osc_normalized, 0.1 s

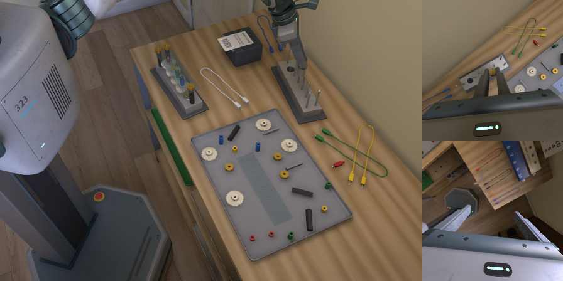R 332 -501 1228, 0 0 -100, 0 -100 0, 128. L 664 485 970, 42 5 -91, 13 -99 0, 18. Base. Camera 643 -458 1789, -17 57 -80, 97 26 -2

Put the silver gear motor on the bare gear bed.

[0.000, 0.000, 0.000, 0.000, 0.000, 0.000, -1.00, -0.044, 0.135, -0.006, 0.000, 0.002, 0.111, 0.99, 0.000, 0.000, 0.000]
